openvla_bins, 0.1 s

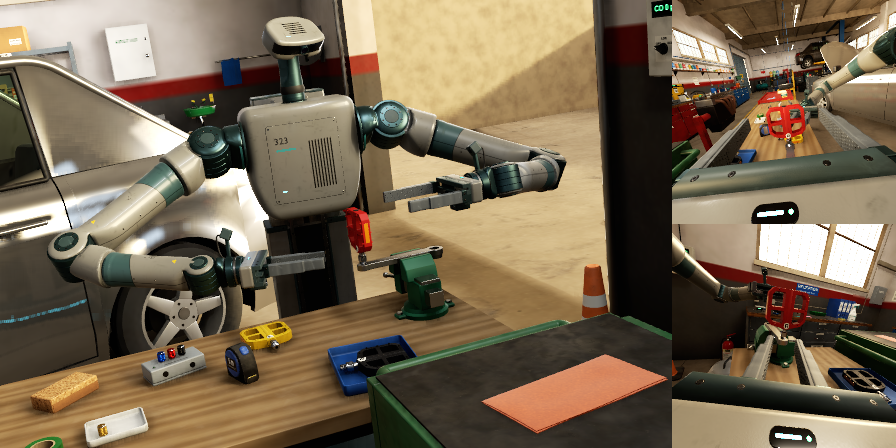R -36 79 1618, 99 -13 -6, -2 23 -97, 39. L 141 -50 1620, -94 20 -28, -32 -18 93, 128. Base. Camera 1398, -13 -97 -22

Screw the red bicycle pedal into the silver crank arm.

done
